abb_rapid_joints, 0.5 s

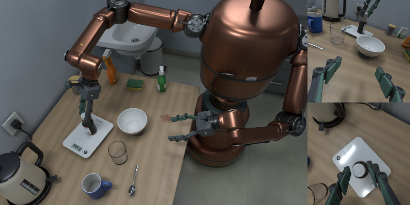R joints 46 102 -45 85 -92 65 42, 579 -646 156, 31 -25 -92, -62 -78 0, 46. L joints 43 12 -36 95 -116 56 -32, 508 -241 103, 12 -89 -44, -99 -14 0, 92. Torso joints 287. Camera 1042 -134 938, -61 -22 -76, -30 95 -4
T_ROB_R: MoveAbsJ [45.9,101.9,-45.1,85.3,-92.1,64.9,42.1], vmax, fine, tool0;
T_ROB_R: g_MoveTo 46.2;
T_ROB_L: MoveAbsJ [42.9,11.9,-35.8,95.5,-116.3,56.4,-32.0], vmax, fine, tool0;
T_ROB_L: g_MoveTo 91.6;
Set_torso [287.4];

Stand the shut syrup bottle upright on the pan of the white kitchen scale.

T_ROB_R: MoveAbsJ [46.7,104.9,-43.9,87.8,-90.2,67.0,42.5], vmax, fine, tool0;
T_ROB_R: g_MoveTo 97.1;
